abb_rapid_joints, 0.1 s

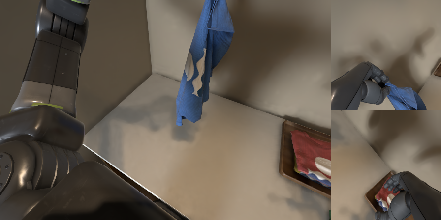R joints 62 79 -54 124 75 -65 25, 413 -304 1053, 0 0 -100, 94 34 0, 60, tips 15 9 124, 21 84 126, 4 85 125, -12 85 122, -28 87 109. L joints 106 44 -47 106 77 -91 37, 444 151 1397, 39 -17 -91, -83 37 -42, 0, tips 15 -46 121, 22 -57 126, 4 -55 124, -13 -52 122, -28 -54 109. Torso joints 345. Base. Head 32 49. Camera 63 40 1434, 55 35 -76, 52 -85 -1
T_ROB_R: MoveAbsJ [61.8,79.0,-53.8,123.7,74.7,-65.5,25.4], vmax, fine, tool0;
T_ROB_R: g_MoveTo 59.9;
T_ROB_R: Set_thumb [15.1,9.4,124.4];
T_ROB_R: Set_index [20.7,84.0,125.5];
T_ROB_R: Set_middle [3.9,84.6,125.3];
T_ROB_R: Set_ring [-12.5,84.9,121.7];
T_ROB_R: Set_little [-27.9,86.5,109.2];
T_ROB_L: MoveAbsJ [106.5,43.7,-46.7,106.5,76.9,-90.5,37.3], vmax, fine, tool0;
T_ROB_L: g_MoveTo 0.0;
T_ROB_L: Set_thumb [15.2,-45.9,121.3];
T_ROB_L: Set_index [22.3,-57.0,125.6];
T_ROB_L: Set_middle [3.6,-55.4,124.3];
T_ROB_L: Set_ring [-12.7,-51.9,121.9];
T_ROB_L: Set_little [-27.9,-53.7,109.0];
Set_torso [345.2];
Set_base [0.0,0.0,0.0];
Set_head [31.5,48.7];

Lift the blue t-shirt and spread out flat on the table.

T_ROB_R: MoveAbsJ [57.9,78.3,-50.6,123.2,73.9,-65.7,25.0], vmax, fine, tool0;
T_ROB_R: g_MoveTo 60.5;
T_ROB_R: Set_thumb [15.2,9.1,124.4];
T_ROB_R: Set_index [20.7,83.8,125.5];
T_ROB_R: Set_middle [4.4,84.9,125.3];
T_ROB_R: Set_ring [-12.6,85.3,121.7];
T_ROB_R: Set_little [-27.9,87.2,109.1];
T_ROB_L: MoveAbsJ [103.9,43.0,-44.7,106.8,75.5,-91.4,36.8], vmax, fine, tool0;
T_ROB_L: Set_thumb [17.4,-62.4,113.4];
T_ROB_L: Set_index [20.3,-42.2,119.6];
T_ROB_L: Set_middle [4.1,-51.0,122.3];
T_ROB_L: Set_ring [-12.7,-52.3,121.9];
T_ROB_L: Set_little [-27.8,-54.4,109.0];
Set_torso [370.6];
Set_base [0.2,-0.2,0.0];
Set_head [31.4,48.7];
